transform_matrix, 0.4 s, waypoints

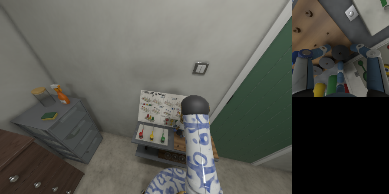R 521 38 29, -2 0 -100, 91 42 -1, 58, tips 0 -37 147, 32 19 147, -32 19 146. Base. Camera 22 177 785, 73 23 -65, 30 -95 0
matrix: -0.424 0.906 -0.016 0.521 0.906 0.424 0.000 0.038 0.006 -0.014 -1.000 0.029; gripper: 0.058; thumb: 0.000 -0.037 0.147; index: 0.032 0.019 0.147; middle: -0.032 0.019 0.146
base: 0.000 0.000 0.000

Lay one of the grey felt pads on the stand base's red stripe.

matrix: -0.423 0.906 -0.014 0.521 0.906 0.423 0.000 0.038 0.006 -0.012 -1.000 0.025; gripper: 0.056; thumb: 0.000 -0.034 0.147; index: 0.030 0.017 0.147; middle: -0.030 0.017 0.146
